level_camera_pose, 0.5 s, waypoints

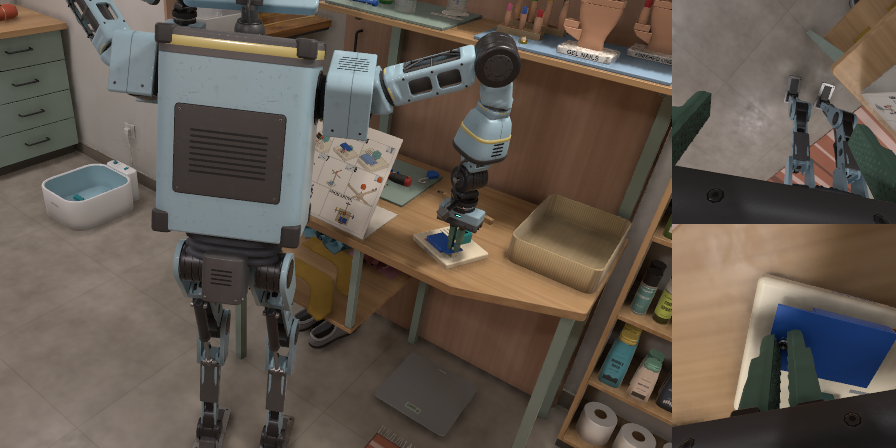R 391 848 1298, 1 100 1, -82 0 57, 8. L -397 542 1709, 0 100 0, 99 0 -10, 110. Base. Camera 900, 4 53 85, 100 -8 0
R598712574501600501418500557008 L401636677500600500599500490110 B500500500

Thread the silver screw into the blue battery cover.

R598712574501600500501500600006
